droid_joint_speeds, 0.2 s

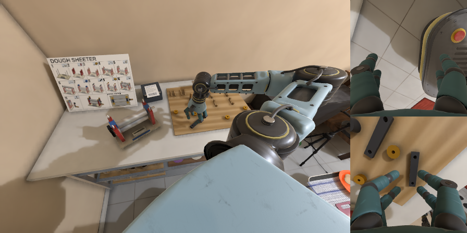R joints 80 104 -96 131 -99 76 24, 307 -398 858, 0 0 -100, -100 -6 0, 33, tips 19 -25 131, 19 24 131, -19 25 131, -19 -24 131. L joints -14 22 -45 43 -163 19 -57, 92 290 374, 0 0 -100, 0 -100 0, 112, tips 19 66 131, 19 -66 131, -19 -66 131, -19 66 131. Torso joints 660. Base. Head -44 52. Camera 104 -54 1354, 44 -43 -78, -70 -72 0

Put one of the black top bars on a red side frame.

[0.05, 0.04, -0.07, 0.00, -0.03, 0.00, 0.04, 0.71, 0.000, 0.000, 0.000, 0.000, 0.000, 0.000, 0.000, 0.000, 0.000, 0.000, 0.000, 0.000, 0.00, 0.00, 0.00, -0.01, 0.00, 0.00, 0.00, 0.00, 0.000, 0.000, 0.000, 0.000, 0.000, 0.000, 0.000, 0.000, 0.000, 0.000, 0.000, 0.000, 0.000, 0.000, 0.000, 0.00, 0.00, 0.00]
